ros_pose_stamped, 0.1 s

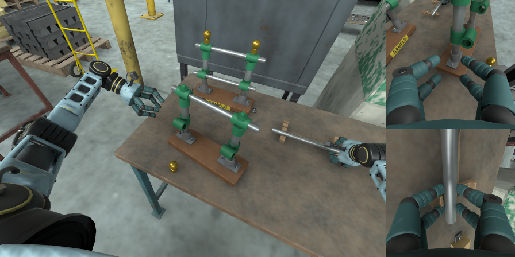R 709 -322 30, 64 -4 -76, 76 -5 64, 13, tips 19 -15 130, 19 15 130, -19 15 130, -19 -15 130. L 536 358 157, 14 -86 -49, -99 -16 0, 32, tips 18 24 131, 19 -24 131, -19 -24 131, -19 24 131. Base. Camera 127 32 610, 61 26 -75, 40 -92 0
right_pose: {position: {x: 0.7087, y: -0.3225, z: 0.0304}, orientation: {x: 0.685, y: 0.643, z: 0.236, w: 0.248}}
right_gripper: {position: 0.0133}
right_thumb: {thumb_x: 0.0186, thumb_y: -0.0149, thumb_z: 0.1296}
right_index: {index_x: 0.0186, index_y: 0.0146, index_z: 0.1303}
right_middle: {middle_x: -0.0186, middle_y: 0.0148, middle_z: 0.1301}
right_ring: {ring_x: -0.0186, ring_y: -0.0147, ring_z: 0.1300}
left_pose: {position: {x: 0.5362, y: 0.3576, z: 0.1567}, orientation: {x: 0.657, y: -0.562, z: 0.383, w: 0.326}}
left_gripper: {position: 0.0317}
left_thumb: {thumb_x: 0.0182, thumb_y: 0.0239, thumb_z: 0.1313}
left_index: {index_x: 0.0186, index_y: -0.0240, index_z: 0.1308}
left_middle: {middle_x: -0.0186, middle_y: -0.0240, middle_z: 0.1313}
left_ring: {ring_x: -0.0186, ring_y: 0.0240, ring_z: 0.1313}
base: {forward: 0.0000, left: 0.0000, turn_left: 0.000}

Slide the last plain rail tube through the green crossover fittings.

right_pose: {position: {x: 0.7087, y: -0.3223, z: 0.0308}, orientation: {x: 0.685, y: 0.643, z: 0.237, w: 0.248}}
right_gripper: {position: 0.0000}
right_thumb: {thumb_x: 0.0186, thumb_y: 0.0106, thumb_z: 0.1149}
right_index: {index_x: 0.0186, index_y: -0.0244, index_z: 0.1023}
right_middle: {middle_x: -0.0186, middle_y: -0.0242, middle_z: 0.1031}
right_ring: {ring_x: -0.0186, ring_y: 0.0233, ring_z: 0.1030}
left_pose: {position: {x: 0.5359, y: 0.3576, z: 0.1568}, orientation: {x: 0.657, y: -0.562, z: 0.383, w: 0.326}}
left_thumb: {thumb_x: 0.0182, thumb_y: 0.0244, thumb_z: 0.1313}
left_index: {index_x: 0.0186, index_y: -0.0235, index_z: 0.1312}
left_middle: {middle_x: -0.0186, middle_y: -0.0240, middle_z: 0.1314}
left_ring: {ring_x: -0.0186, ring_y: 0.0239, ring_z: 0.1313}
base: {forward: 0.0000, left: -0.0001, turn_left: 0.000}
